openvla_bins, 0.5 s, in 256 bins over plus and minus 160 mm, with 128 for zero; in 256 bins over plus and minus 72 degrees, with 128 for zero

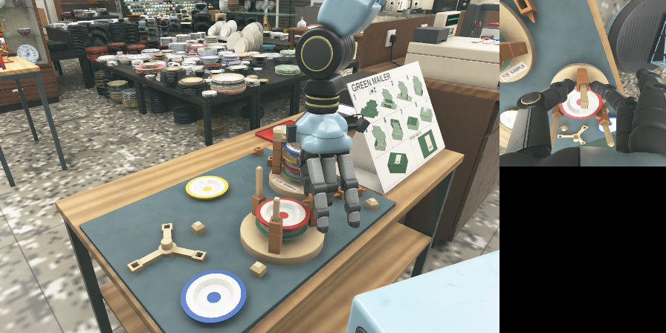R 134 56 688, 2 91 42, 24 41 -88, 29, tips 0 -27 175, 30 101 174, 0 25 177, -30 100 174. Camera 480, 0 -88 -47

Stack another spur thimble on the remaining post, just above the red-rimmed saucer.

141 67 113 128 129 127 54 128 127 129 128 139 119 128 129 128 128 139 119
